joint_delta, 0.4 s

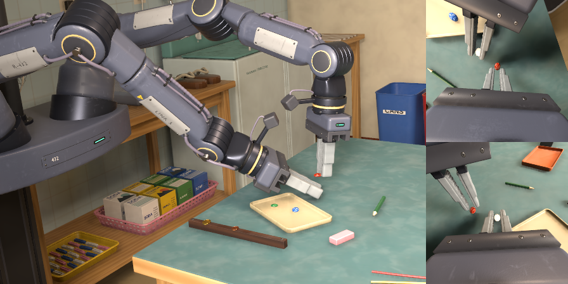R joints -12 82 10 72 9 -24 139, 678 113 798, 73 43 -53, 51 -86 0, 14. L joints 4 80 17 30 -33 77 -124, 674 176 818, -7 -7 -100, -72 69 0, 12. Torso joints 528. Camera 1136 -944 1254, -52 80 -29, 85 52 -8

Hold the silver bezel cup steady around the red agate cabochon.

R623509633518268593480499 L487519500465502515503499
